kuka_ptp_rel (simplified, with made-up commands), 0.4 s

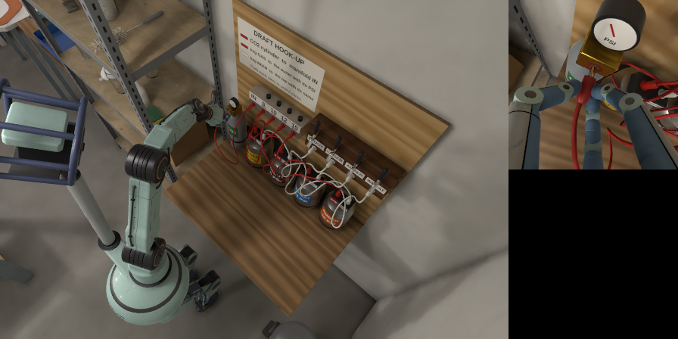R joints -26 15 94 -41 31 149, 592 209 294, 64 0 -77, -6 -100 -5, 7, tips 0 -24 145, 6 1 147, -4 2 146. Torso joints 227. Base. Camera 4 -505 1444, 36 33 -87, 68 -74 0

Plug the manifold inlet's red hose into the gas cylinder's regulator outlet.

PTP_REL {A1 0.08, A2 0.57, A3 -0.91, A4 0.45, A5 0.23, A6 -0.56}
GRIP(22.5)
